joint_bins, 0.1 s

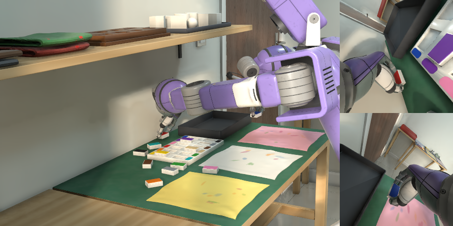R joints 132 68 -107 115 -116 107 -44, 456 -389 70, 0 1 -100, -2 -100 -1, 42, tips 15 18 125, 23 75 125, 6 74 125, -10 43 56. L joints 111 0 -84 39 95 -42 -67, 710 -95 23, 46 2 -89, -4 100 0, 26, tips 15 -18 124, 15 -74 125, 6 -44 66, -10 -41 59. Torso joints 318. Base. Camera -379 1435 544, 55 -80 -23, -83 -56 -3

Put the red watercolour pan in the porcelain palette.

128 128 128 128 128 128 128 71 128 128 128 128 128 128 128 128 128 128 128 128 136 136 115 147 121 135 157 29 128 128 128 128 128 128 128 128 128 128 128 128 127 128 128 128
